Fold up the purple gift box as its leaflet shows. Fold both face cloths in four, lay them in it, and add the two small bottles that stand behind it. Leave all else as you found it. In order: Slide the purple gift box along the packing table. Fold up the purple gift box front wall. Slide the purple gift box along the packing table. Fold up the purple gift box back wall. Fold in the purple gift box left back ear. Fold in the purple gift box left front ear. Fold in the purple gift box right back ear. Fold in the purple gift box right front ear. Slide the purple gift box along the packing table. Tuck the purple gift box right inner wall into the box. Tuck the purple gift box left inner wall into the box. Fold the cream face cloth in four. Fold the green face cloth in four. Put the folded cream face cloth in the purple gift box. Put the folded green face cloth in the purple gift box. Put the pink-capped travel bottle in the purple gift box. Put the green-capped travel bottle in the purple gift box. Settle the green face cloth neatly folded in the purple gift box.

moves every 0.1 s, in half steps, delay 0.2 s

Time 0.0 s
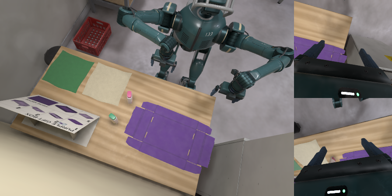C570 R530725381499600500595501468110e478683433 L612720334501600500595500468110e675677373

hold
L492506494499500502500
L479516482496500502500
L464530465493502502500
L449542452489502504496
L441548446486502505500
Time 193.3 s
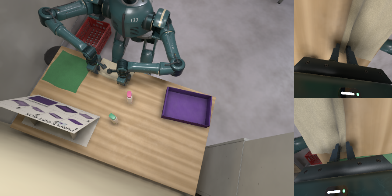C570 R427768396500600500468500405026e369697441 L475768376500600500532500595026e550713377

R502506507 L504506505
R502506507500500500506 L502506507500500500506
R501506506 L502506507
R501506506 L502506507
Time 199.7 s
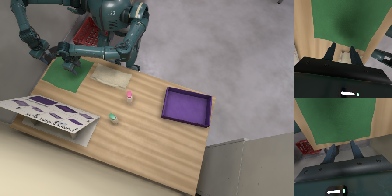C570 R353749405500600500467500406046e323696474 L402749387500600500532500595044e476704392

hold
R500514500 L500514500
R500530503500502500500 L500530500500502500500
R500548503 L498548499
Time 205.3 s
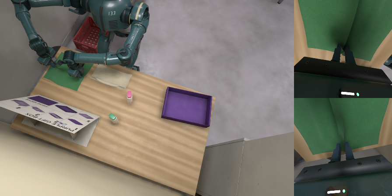C570 R354768407500600500465500406014e321703473 L401768387500600500535500594014e476714391

hold
L501508498501500498495
hold
hold
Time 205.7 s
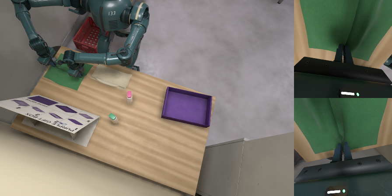C570 R354768407500600499465499406008e321703473 L401768387499600500536501593006e476714391

hold
hold
hold
L501508498
hold
hold
hold
hold
hold
hold
hold
hold
hold
hold
hold
hold
hold
hold
L501510498
hold
L501508498
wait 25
L501510498
hold
L501508498
hold
hold
R497498500 L501500498
R498486499 L502488497
R498470496503502500500 L501472496
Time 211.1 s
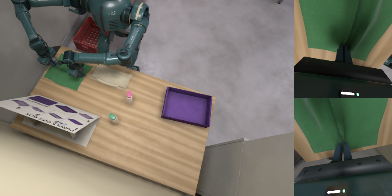C570 R354768407500600499465499406008e321703473 L401768387500600500536500593002e476713391

R498458496503502500495 L499458494
R496454492 L499454494
R496454489 L499454492
R497454488 L497456490
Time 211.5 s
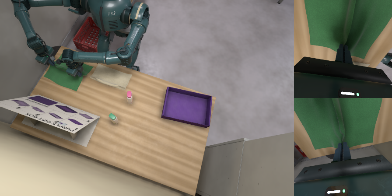C570 R353763406500600501464501407004e322702473 L401763386500600500535500593002e476711391

R498458486 L496458489
R496458482500498500500 L495458486
R494458481 L495460484
R492460477 L494458481
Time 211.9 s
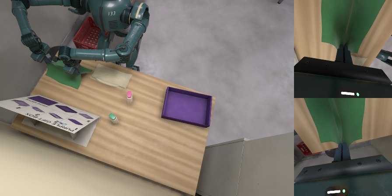C570 R353753403500600501464501407002e323698472 L401753384500600500535500593002e475706392

R494462475 L494460481500498500500
R494468475499498502500 L494466481
R494474478e514482485 L496472479
R493480482500498500500 L498480483498498499500
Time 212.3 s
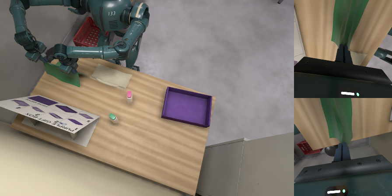C570 R351743398500600501465501406002e326695467 L399743380500600500535500594002e472701394

R497486488 L498486489
R499494494 L498494493
R500498497
hold
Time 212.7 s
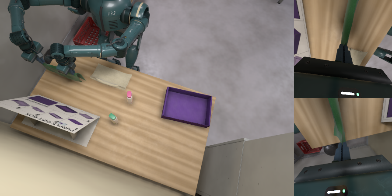C570 R350740395500600501466501406002e328692465 L399739377501600500534500594002e470699396

hold
hold
hold
hold
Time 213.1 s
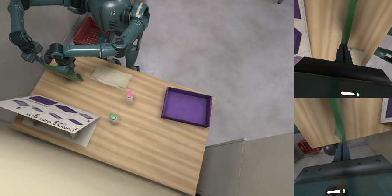C570 R350739395500600501466501406002e328692465 L399739376501600500534500594002e470699396

hold
hold
hold
hold
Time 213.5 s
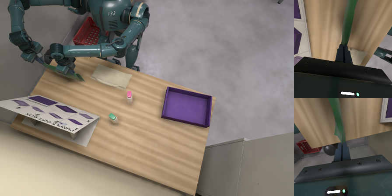C570 R350739395500600501466501406002e328692465 L399739376501600500534500594002e470699396

hold
hold
hold
hold
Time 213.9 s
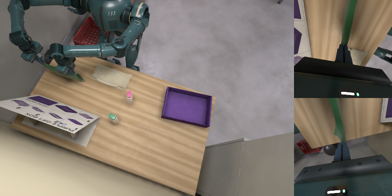C570 R350739395500600501466501406002e328692465 L399739376501600500534500594002e470699396

hold
hold
R500492497 L500492497
R498484493498498499500 L501484496502498501500
R497478490 L499482494
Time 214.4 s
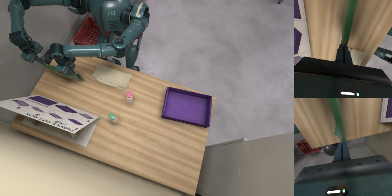C570 R350739395500600501466501406002e328692465 L399739376501600500534500594002e470699396

R497480490499498502500 L498482496
R498480493499496502500 L496482495
R498480493 L499482494500498500500
hold
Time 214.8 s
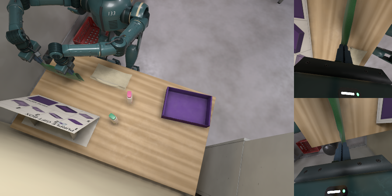C570 R349735393500600500467500406002e329691464 L398735375500600500533500594002e469698396

hold
R500500500 L500500500
hold
hold
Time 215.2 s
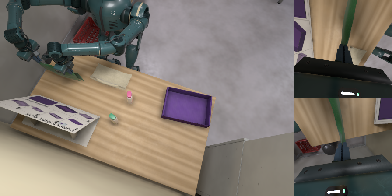C570 R349733392500600500468500405002e330690463 L398734375500600501532499595002e468696397

hold
hold
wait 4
R506514519496500502500 L506514519495500504500
R512530537490500503500 L511528538489500504500
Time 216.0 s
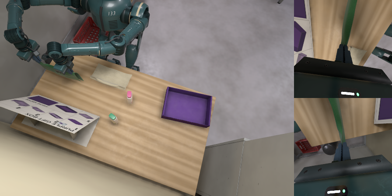C570 R349733392500600500468500405002e330690463 L399734375500600501532499595002e468696397

R515536546486500505500 L517534548486500505500
R515536546486500505500 L515534546486500505500
R516538545484500505500 L516536545484500505500
R515538544481500506500 L515536544481500506500
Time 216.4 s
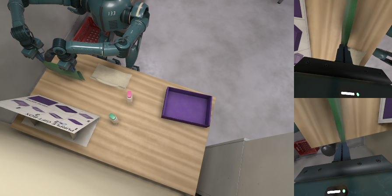C570 R351738398498600494468493405002e325693471 L400738381497600494532507594002e475698394

R515540544481500506500 L513538542480500507500
R513540540480500507500 L513540540480498507500
R511544538478502509500 L514542538478498509500
R510544537477502508500 L512540537477500508500
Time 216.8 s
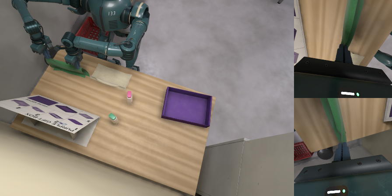C570 R355747409493597479469477408002e319699485 L404747391492597478531523592002e482700391

R511544536477500508500e490526547 L511542536477500508500
R511546536476500509500e492522547 L511544536477500508500
R512546534476500509500e492528544 L512546534476500509500
R512542531477500508500 L512542531477500508500
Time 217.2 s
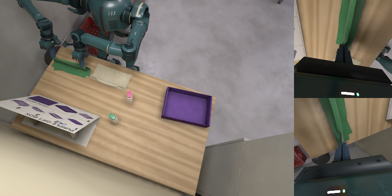C570 R357756416487592462470460413002e316704495 L406756399487592462529540587002e482701391

R506528519486500505500 L506526519485500504500
R502510507
L500500500499500502500
R500500500499500502500
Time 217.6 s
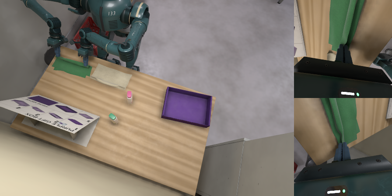C570 R359763422483585450472447420002e315709501 L408763405483585450527553580002e479702392

hold
hold
R501498506504500498500 L502500507504500498500
R504498515508500496500 L506500515508500496500
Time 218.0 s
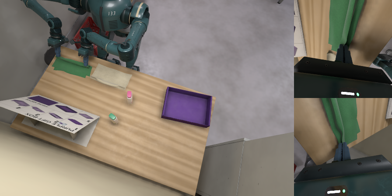C570 R360763422483585450473447420002e315709500 L408763405482585450527553580002e479702391

R506498525514500495500 L510500523512500494500
R510500530516500495500 L513502530516500492500
R510502530518500493500 L512504531518500493500
R510504527515500494500 L510504527516500495500
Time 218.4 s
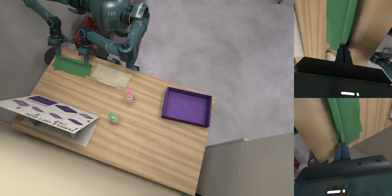C570 R360763425485588454472452417002e315709501 L409763407484588454528548583002e480702391

R507504520512500497500 L509504522511500496500
R506504515508500499500 L505504516508500496500
R502504507504500498500
R500502503
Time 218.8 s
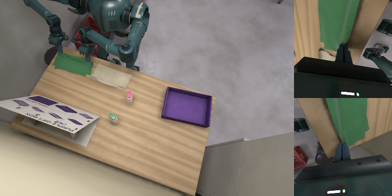C570 R362764431488593465470463412002e315708502 L412764414488593465530537588002e480704391

hold
hold
R502500501502500501514 L500500503502500501514
R502498504504500501528 L501498506504500501528
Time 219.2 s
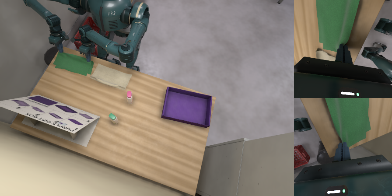C570 R362764431489593466470464412002e315708502 L412764414489593466531536588002e479704391

R502498507508500499500 L504498508508500499500
R503498510511500496528 L504498511512500497531
R503496512515500494500 L505496514516500495500
R505496514518500493514 L505494514516500495517
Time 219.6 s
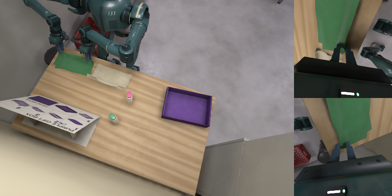C570 R363764432489594469470467411025e315708501 L412764415489594469531533589022e480705391

R506498512516500495500 L504498511515500494500
R506498509514498495500 L503500510514500495500
hold
R500500503503500500500
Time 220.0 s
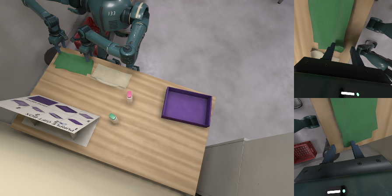C570 R364763435493598481468480407048e315706499 L413763418493598481532520593048e481707390

hold
hold
R502482497504494498500 L502480497504506495500
R505462494508486499503 L506462492508512493503
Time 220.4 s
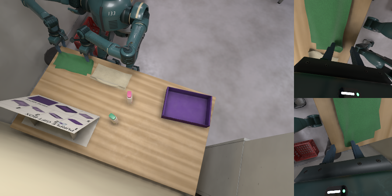C570 R364763436494598484469482407048e315706498 L413763419494598483532518593048e482707390

R510458487508478499500e508470476 L516460482509522494500
R516468482508470499500 L526468475506532495500
R518478479508464499500 L530478470506536495500
R520488477507462500500 L532486471505536494500
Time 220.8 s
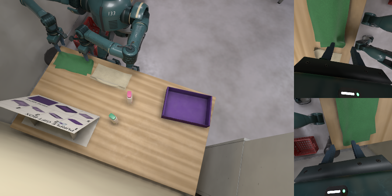C570 R366756433497599489483488402051e317701494 L416756415496599490546511588051e487705389

R520492477504464501500 L533492470504536495500
R520492477504464501503 L534492468504536495503
R521492478506464499500 L533492470505536496500
R521492478506464499500 L533490470505538496500
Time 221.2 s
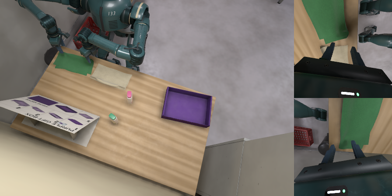C570 R370753428499600493510493401054e318699486 L423753409497600494568506573054e496706388

R520490480504464501500 L536492469504538495500
R520490480504464501500 L534492468502536497500
R518492479504462501500e516486465 L533492470502536497500
R518494479504464501500e518484466 L533492470504536495503
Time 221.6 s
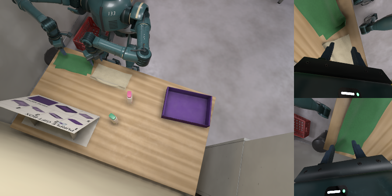C570 R374752424500600497534497406054e320697480 L430752403499600498584502554054e502707388

R520496480504464501500 L530496473502536497500
R520500480503462500500 L529500474501538498500
R520502480500462500500 L531502476500538500500
R520502480498464499500 L531502476500538500500
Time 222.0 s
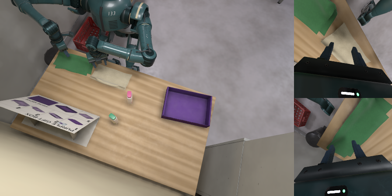C570 R379751419500600501561500421054e324695471 L437751397500600500596500526057e511709388

R522502481500464500500 L530502477500536500500
R519502482500464500500 L528502476498536499500
R519502482500464500500 L528502476498538499500
R519502482498464499500 L528502476500538500500
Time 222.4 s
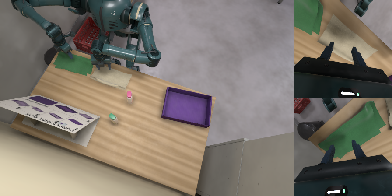C570 R382751416500600501578500437054e326695467 L443751392500600501600500503057e516710389

R519502482498466499500 L527502478500534500500
R516502485499470502500e514494481 L522502481500528500500
R511502488499478502500 L515500486500522500500
R508500493500486500500 L512500491500514500500
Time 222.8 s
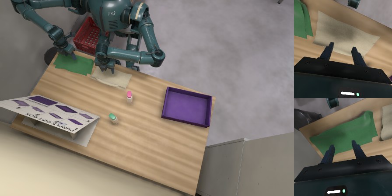C570 R387752412500600500592500461054e330696460 L449751387500600500597500474057e522712390

R502500497 L505500496
R501500498500498500500 L501500498498502499500
L500500500
hold
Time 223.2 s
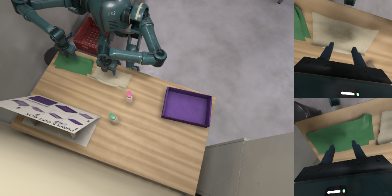C570 R388752411500600500595500467054e331695459 L451751386500600500595500468057e524712391

R500502500 L500502500
R497512500500498500500 L500512500e504500501
R496524502 L500524500e509504502
R494538501500496500500 L503538500
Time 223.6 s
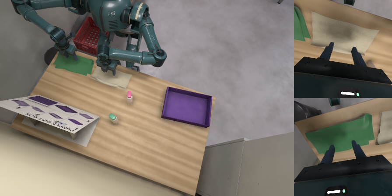C570 R388752411500600500595500468054e331695459 L451752386501600500595499468057e524712391

R493546500498496499500 L503548500
R493546500498496499500 L501548498502500501500
R493542502500496500500 L501544498
R494530501500496500500 L503532500
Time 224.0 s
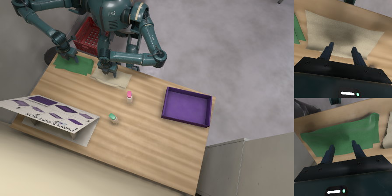C570 R386760411500600500596500470054e330699459 L451760386501600500595499468057e525715391

R497522500 L503522500
L500512500
R500504500
hold
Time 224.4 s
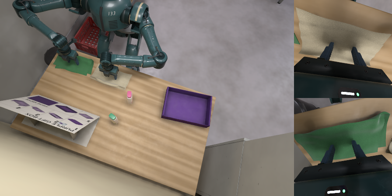C570 R385766411501600500596499473054e329703459 L451766386500600501595500468057e526718391

hold
L500500500
L500504500
L500506500
L500508500
L500508500500500500497
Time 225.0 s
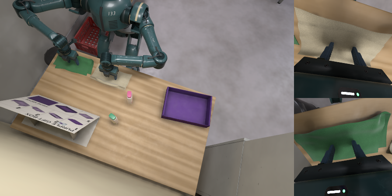C570 R385766411501600500596499473054e329703459 L451767386500600500595500468057e526719391

L500508500
hold
hold
hold
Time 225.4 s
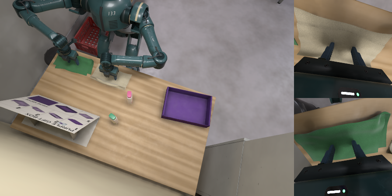C570 R385766411501600500596499473054e329703459 L451768386500600500595500468054e526719391

hold
L500508500502502501495
hold
L502506501500500500500
hold
L499506502502500501493
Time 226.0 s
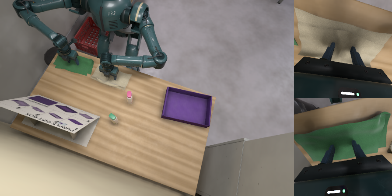C570 R385766411501600500596499473054e329703459 L451768386500600500594500467049e526719391

L499508502502500501500
hold
L500506500
L500506500500500500494
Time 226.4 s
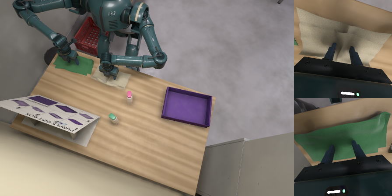C570 R385766411501600500596499473054e329703459 L451768386500600500595500468043e526719391

hold
hold
L500508500
L500508500502500501494
hold
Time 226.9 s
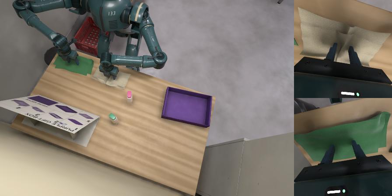C570 R385766411501600500596499473054e329703459 L451768386500600500595500468037e526719391

hold
hold
L502506501500500500494
hold
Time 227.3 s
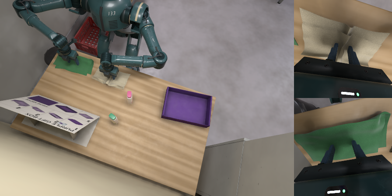C570 R385766411501600500596499473054e329703459 L451768386500600500595500468031e526719391

hold
L499508502
L499508502502500501493
hold
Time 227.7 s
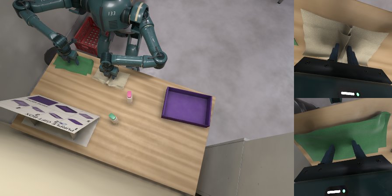C570 R385766411501600500596499473054e329703459 L451768386500600500595500467025e526719391

hold
L500506500
L500506500501500498494
L500508500
hold
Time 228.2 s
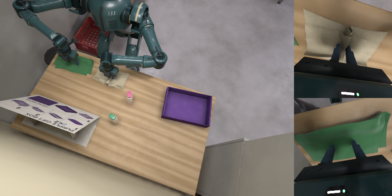C570 R385766411501600500596499473054e329703459 L451768386500600500595500467018e526719391

hold
L502506501500500500493
L502508501500500500493
hold
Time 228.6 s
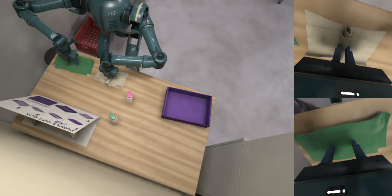C570 R385766411501600500596499473054e329703459 L451768386500600500595500467009e526719391

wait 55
R500502500
R500506500
R500508500
R500508500
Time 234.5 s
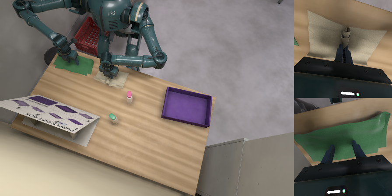C570 R385767411501600500596499473054e329703459 L451768386500600500594500467004e526719391

R500508500
R498508499
R498508499500500500503
R498510499500500500503
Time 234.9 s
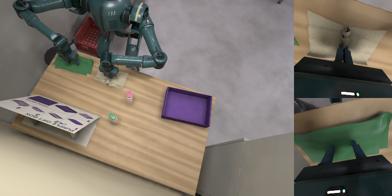C570 R385768411501600500596499473054e329704459 L451768386500600500594500467004e526719391

hold
R500508500500500500497
R500508500501500498491
hold
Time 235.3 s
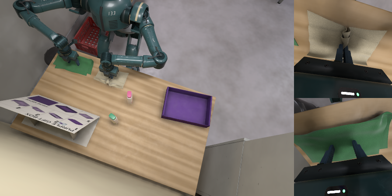C570 R385768411500600499596500472054e329704459 L451768386500600499594500467004e526719391

hold
hold
R500508500500500500495
hold
hold
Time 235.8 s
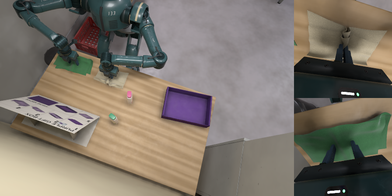C570 R385768411500600500596500472044e329704459 L451768386500600500594500467004e526719391

R501506498
R501506498501500498493
R500508500
hold
